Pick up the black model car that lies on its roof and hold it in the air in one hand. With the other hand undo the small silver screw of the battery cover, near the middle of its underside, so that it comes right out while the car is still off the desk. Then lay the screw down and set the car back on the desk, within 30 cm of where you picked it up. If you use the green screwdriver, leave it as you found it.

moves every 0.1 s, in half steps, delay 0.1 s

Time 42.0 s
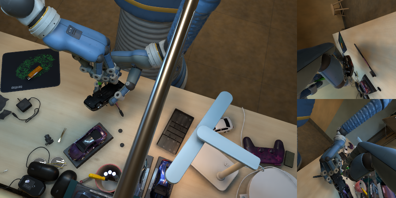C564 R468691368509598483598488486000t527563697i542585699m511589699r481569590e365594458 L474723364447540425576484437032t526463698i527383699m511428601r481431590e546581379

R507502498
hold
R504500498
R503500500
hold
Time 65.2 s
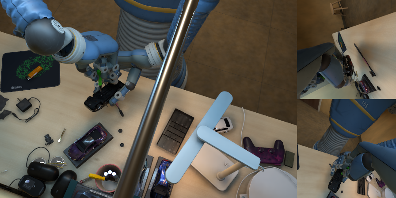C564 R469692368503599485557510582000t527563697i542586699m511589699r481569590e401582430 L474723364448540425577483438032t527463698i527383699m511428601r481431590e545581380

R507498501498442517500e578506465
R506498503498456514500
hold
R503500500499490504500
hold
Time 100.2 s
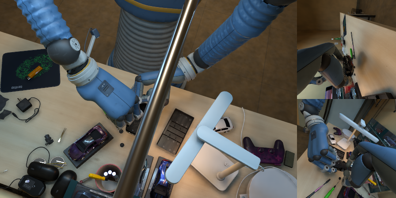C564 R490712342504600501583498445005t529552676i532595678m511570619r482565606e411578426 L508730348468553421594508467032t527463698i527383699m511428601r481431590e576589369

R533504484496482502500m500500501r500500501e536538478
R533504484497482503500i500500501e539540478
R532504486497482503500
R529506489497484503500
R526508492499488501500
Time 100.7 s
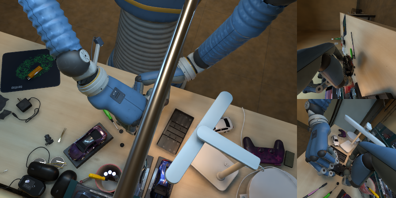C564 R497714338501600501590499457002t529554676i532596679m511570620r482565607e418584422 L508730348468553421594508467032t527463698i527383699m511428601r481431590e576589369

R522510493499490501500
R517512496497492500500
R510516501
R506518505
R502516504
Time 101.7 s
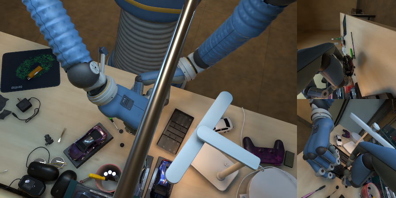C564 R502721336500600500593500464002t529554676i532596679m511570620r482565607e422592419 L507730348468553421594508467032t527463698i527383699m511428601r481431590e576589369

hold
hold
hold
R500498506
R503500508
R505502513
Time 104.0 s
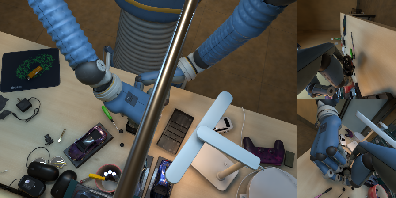C564 R505727342500600500593500464002t529554676i532596679m511570620r482565607e422593419 L508730348468553421594508467032t527463698i527383699m511428601r481431590e576589369

hold
hold
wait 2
R500496503t500504500i500495500
hold
Rt500504500i501494500
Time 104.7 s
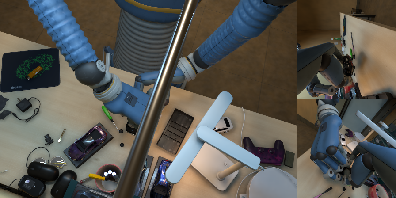C564 R505728342500600500593500464000t529557676i532594679m511570620r482565607e422594419 L507731348468553421594508467032t527463698i527383699m511428601r481431590e576589369

Rt500504500i500500499
Ri500501499
Rt500503500
Rt500504500
R499496504t500504500
Rt500499500i500499500
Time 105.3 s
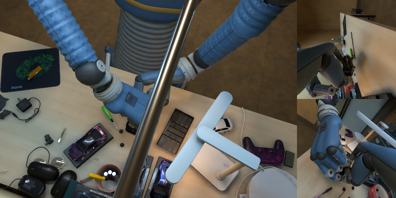C564 R505728342500600500593500464000t530562676i533593679m511570620r482565607e422594419 L507730348468553421594508467032t527463698i527383699m511428601r481431590e576589369

Rt500500499i500497499m500500497r500500497
Ri500496498m500499495r500500495
Rt501502498i501496498m500499495r500500495
Rt500502499m500500495r500500495
Rm500500495r500500495
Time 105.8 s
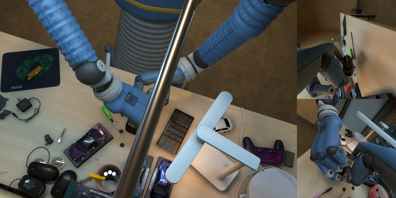C564 R505728342500600500593500464000t530564675i533592678m511569615r482565602e422594419 L507730348468553421594508467032t526463698i527383699m511428601r481431590e576589369

Rt500501500m500500495r500501495
Rm500500495r500501496
Rm500500495r500501496
Rm500501496r500501497
Rm500501497r500502497
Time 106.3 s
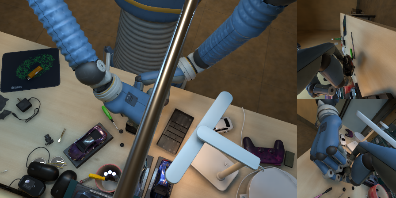C564 R505728342500600500593500464000t530564675i533593678m511570607r482566595e422594419 L507730348468553421594508467032t526463698i527383699m511428601r481431590e576589369

Rm500502498
R497492503m500501499
R497488503
R497484503
R499480504
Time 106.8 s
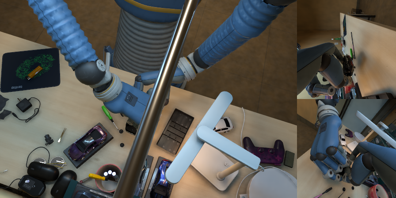C564 R505727342500600500593500464000t530565675i533591678m511571604r482568592e422593419 L507730348468553421594508467032t526463698i527383699m511428601r481431590e576589369

R500478503i500499500
R500478503t500501501i500499501m500499516r500497514
R499480501i500497502
R500484503i500497501
R500486503i500496500
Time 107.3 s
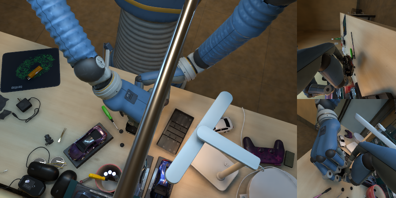C564 R505723342500600500593500464000t530565676i533589679m511570618r482565605e422590419 L508730348468553421594508467032t526463698i527383699m511428601r481431590e576589369

R500488503t500502499i500498499m500500499r500500499
Rt500503499m500500495r500500496
Rm500499495r500500495
Rm500499495r500500495
Rm500500496r500501497
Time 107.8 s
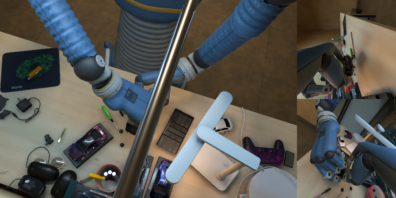C564 R505722342500600500593500464000t530565676i533587679m511570615r482565602e422589419 L508730348468553421594508467032t526463698i527383699m511428601r481431590e576589369

R499498504t500500499i500500499m500500499r500501500
R499500504t500497500i500502500m500500504r500500504
R497502503t500494500i500503500m500499505r500499507
R499502501m499500504
R499504501m499501503
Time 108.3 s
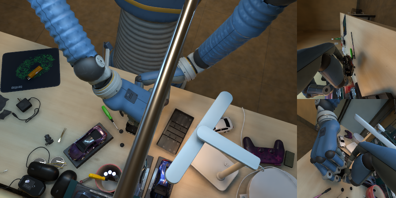C564 R505723343500600500593500464000t530561676i533590679m511569617r482565605e422590419 L508730348468553421594508467032t526463698i527383699m511428601r481431590e576589369

hold
R499504504 Lt503473494
R499504501m500500501
R497504503
R499504501
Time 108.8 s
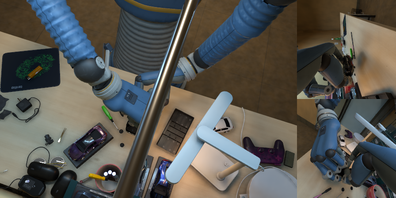C564 R505724342500600500593500464000t530560676i533591679m510570619r482565607e422591419 L508730348468553421594508467032t527463698i527383699m511428601r481431590e576589369

hold
hold
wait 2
R497502503
R497506503
R499508501
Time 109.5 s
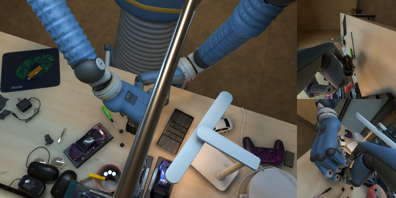C564 R505725342500600500593500464000t529559676i533591679m510570619r482565607e422592419 L508730348468553421594508467032t527463698i527383699m511428601r481431590e576589369

R499506501
R500504503
hold
hold
hold
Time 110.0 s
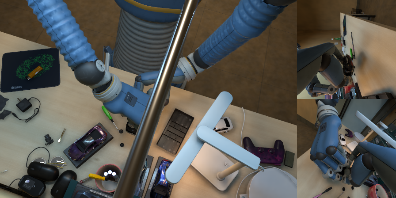C564 R505727342500600500593500464000t529559676i533591679m510570619r482565607e422594419 L508730348468553421594508467032t527463698i527383699m511428601r481431590e576589369

hold
hold
Rt500504500i500495500
Rt500505500
Ri500495500
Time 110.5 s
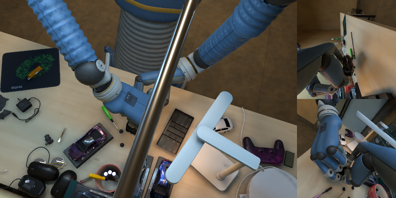C564 R505727342500600500593500464000t530560676i533590679m510570619r482565607e422593419 L508730348468553421594508467032t527463698i527383699m511428601r481431590e576589369

Rt500499500i500499499
Rt500502499i500497498m500500498r500500498
Ri501496498m500499495r500500495
Rt501503499m500499495
Rt500501500i500498500m500500495r500500495
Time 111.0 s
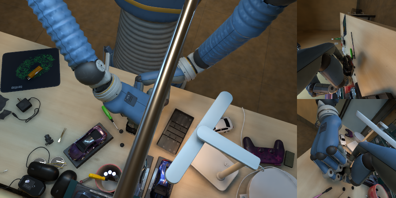C564 R505727342500600500593500464000t529563676i533586678m511570617r482565605e422593419 L507730348468553421594508467032t527463698i527383699m511428601r481431590e576589369

Rm500500495r500500495
Rt500501499r500501496
Rt500502499m500501497r500502497
Rr500501499
hold
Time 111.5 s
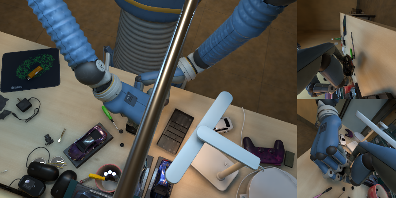C564 R505727342500600500593500464000t529563676i533585679m511570610r482566597e422593419 L507731348468553421594508467032t527463698i527383699m511428601r481431590e576589369

hold
R499494501 Lt500473494
R499492501
R499490501
R499486504
R499484504
R500480503
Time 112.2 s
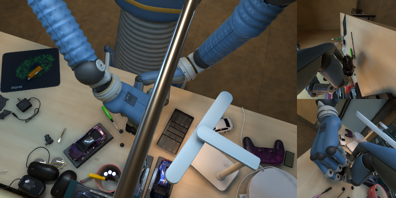C564 R504726342500600500593500464000t529563676i533586679m511570609r482566597e422593419 L507730348468553421594508467032t526463698i527383699m511428601r481431590e576589369

R500478503
R500476503 Lt504473494
R499478501
R499486504
R499488504
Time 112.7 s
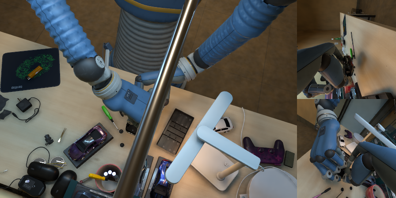C564 R505723342500600500593500464000t529563676i533585679m511570609r482566597e422590419 L508730348468553421594508467032t526463698i527383699m511428601r481431590e576589369

hold
hold
hold
hold
R497494500
R494490497
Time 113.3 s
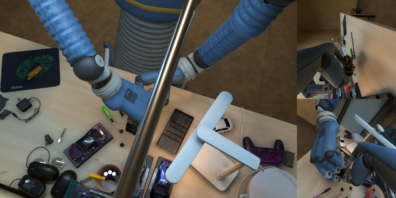C564 R504722342500600500593500464000t529563676i533585679m511570609r482566597e422589419 L508730348468553421594508467032t526464698i527383699m511428601r481431590e576589369

R488482489
R481474485
R471470482
R459470482
R444476487 L499498504
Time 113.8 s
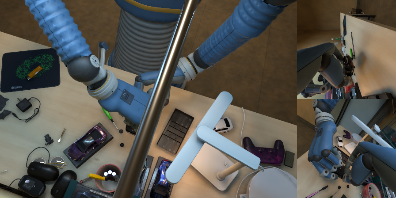C564 R501718339500600500593500464000t529563676i533585679m511570609r482566597e420588420 L508730348468553421594508467032t526464698i527383699m511428601r481431590e576589369

R427482494 L500500508501498499500
R408490500 L501504511
R394494504 L501508517503496500500
R388498507 L502512521504496498500
R391498507 L503516524504494498500
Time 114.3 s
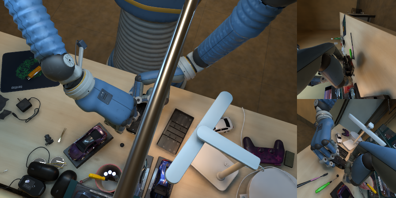C564 R484716338500600499593499464000t529563676i533585679m511570609r482566597e411588424 L508732349469554422595508468032t526464698i527383699m511428601r481431590e576590369

R394498507 L504516525504496498500
R395498505 L504516525506494497500
R400498506i500499499 L504516525507496498500
R408498506t500501499 L503514524508496497500
R431498505 L501510520511496497500
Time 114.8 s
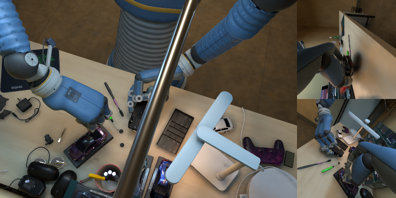C564 R462716339501600499593499464000t529563676i533586679m511570609r482566597e397590430 L509736354473558423596508472032t526464698i527383699m511428601r481431590e575593369

R453498504 L501504514513498495500
L499498507515498495500
L501494501519500493500
R500496503 L500490497521500492500
L500488497522500493500
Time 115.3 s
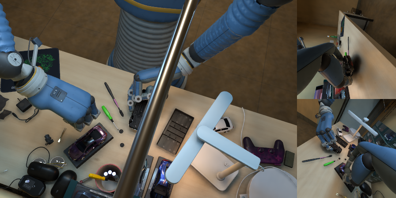C564 R454716339501600500593499464000t529563675i533586679m511570609r482566597e392591433 L509738356477566429596507475032t527464698i527383699m511428601r481431590e574590369

L498486496522500493500
L498486496522500493500
L498484496519500493500
L500484497519500493500
L500484497515500495500e517474505
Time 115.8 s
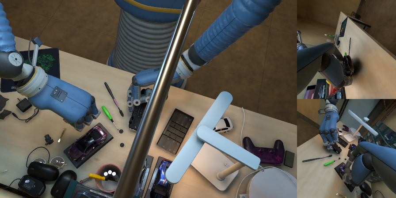C564 R454716339500600500593500464000t529563675i533586679m511570609r482566597e393591433 L509737355481578440597505475032t527464698i527383699m511428601r481431590e575580371

L498484496515500495500e517478505
L497484497513500495500e519482503
L498484496513500495500
Rt500502500 L497484497514500496500
L498484496514500496500
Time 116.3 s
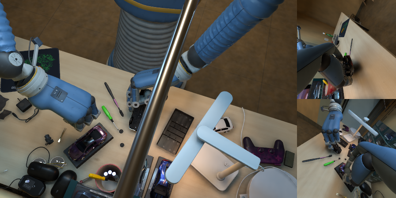C564 R454716339500600500593500464000t529563675i533586679m511570609r482566597e393591433 L509735355484584448597504476032t526464698i527383699m511428601r481431590e578573373

L498486496514500496500
L498486496513500495500
L497486497513500495500
L497486497514500496500
L497486497513500498500
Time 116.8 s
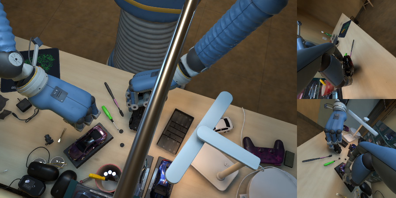C564 R454716339500600500593500464000t529564676i533586679m511570609r482566597e393591433 L509733354487590457597502476032t526464698i527383699m511428601r481431590e582570373

L498486493513500498500
L497486494511500497500
L498488496511498497500
L497488497
L500492500506498500500
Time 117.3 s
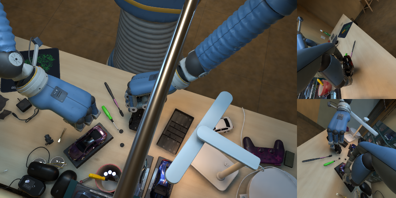C564 R454716339500600500593500464000t529564676i533586679m511570609r482566597e393591433 L508732353490593465597501476032t526464698i527383699m511428601r481431590e590569373

hold
hold
hold
Rt500501499
hold
hold
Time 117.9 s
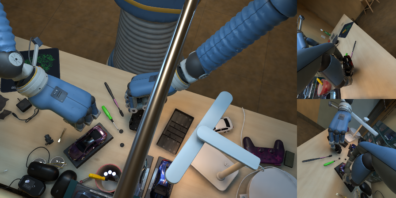C564 R454716339500600500593500464000t529563676i533586679m511570609r482566597e393591433 L508731352490594467597502477032t526464698i527383699m511428601r481431590e593570373

hold
L497496506
L496496507
hold
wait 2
L499494504501500499500
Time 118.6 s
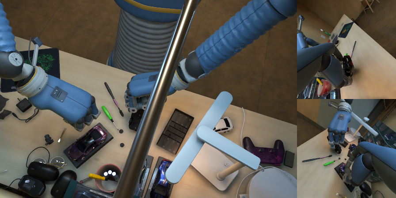C564 R454716339500600500593500464000t529563676i533586679m511570609r482566597e393591433 L508731353490594467597502477032t526464698i527383699m511428601r481431590e593570373

L499494504504500498500
L497492503507502498500
L496490502510502498500
L494490500510500498500
L496488499511500497500
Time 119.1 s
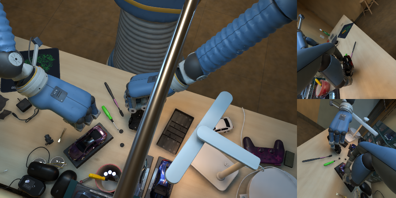C564 R454716339500600500593500464000t529563676i533586679m511570609r482566597e393591433 L508731353492595471597501476032t526464698i527383699m511428601r481431590e598572372

L494488497510500498500e626612495
L500488494510498498500e625622500
L498486493511498499500e598614502
L500488497511498499500e577602505
L497488497511500499500
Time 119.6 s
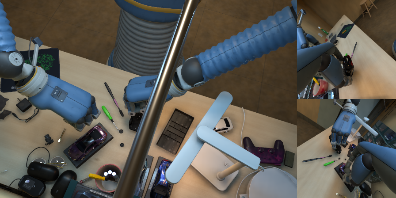C564 R454716339500600500593500464000t529563676i533586679m511570609r482566597e393591433 L508730351496598479597499477032t526464698i527383699m511428601r481431590e617587372

R497498503 L496488499511500499500
R497496503 L494488497511500499500
L493490496513500498500
L494490495511500497500
L494490495510498498500
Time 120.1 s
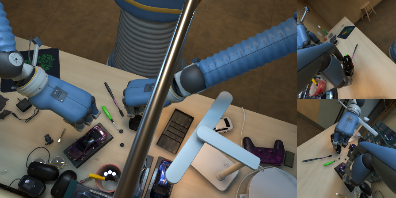C564 R454716339500600500593500464000t529563676i533586679m511570609r482566597e393591433 L507728350498599488597499476032t526464698i527383699m511428601r481431590e624599372

L496492496507498498500
L497492500506498500500
hold
hold
hold
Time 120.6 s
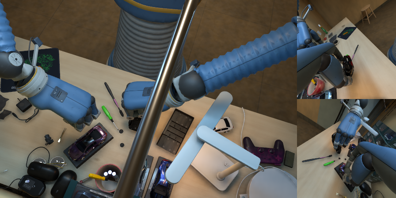C564 R454716339500600500593500464000t529563676i533586679m511570609r482566597e393591433 L507728349499600493597499477032t526464698i527383699m511428601r481431590e624602372

L497496503499500499500
hold
Re503526494
Re494538497
Re485552502
Re482558505
